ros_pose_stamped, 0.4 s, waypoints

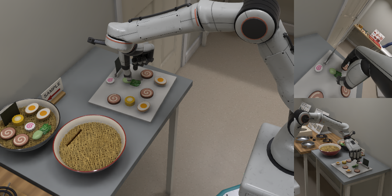R 696 -82 77, 1 -1 -100, 11 -99 1, 25, tips 21 34 176, 21 99 178, 9 62 106, -14 57 94, -31 55 85. Camera 176 836 955, 32 -64 -70, -90 -44 -1
pose: {position: {x: 0.6964, y: -0.0817, z: 0.0775}, orientation: {x: 0.998, y: 0.056, z: 0.006, w: 0.007}}
gripper: {position: 0.0251}
thumb: {thumb_x: 0.0213, thumb_y: 0.0340, thumb_z: 0.1764}
index: {index_x: 0.0215, index_y: 0.0991, index_z: 0.1785}
middle: {middle_x: 0.0090, middle_y: 0.0617, middle_z: 0.1056}
ring: {ring_x: -0.0141, ring_y: 0.0567, ring_z: 0.0939}
little: {little_x: -0.0307, little_y: 0.0553, little_z: 0.0851}

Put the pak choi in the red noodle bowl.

pose: {position: {x: 0.6909, y: -0.0835, z: 0.0295}, orientation: {x: 0.998, y: 0.063, z: 0.005, w: 0.007}}
gripper: {position: 0.0253}
thumb: {thumb_x: 0.0212, thumb_y: 0.0333, thumb_z: 0.1765}
index: {index_x: 0.0212, index_y: 0.0991, index_z: 0.1785}
middle: {middle_x: 0.0088, middle_y: 0.0619, middle_z: 0.1060}
ring: {ring_x: -0.0142, ring_y: 0.0566, ring_z: 0.0942}
little: {little_x: -0.0300, little_y: 0.0554, little_z: 0.0855}
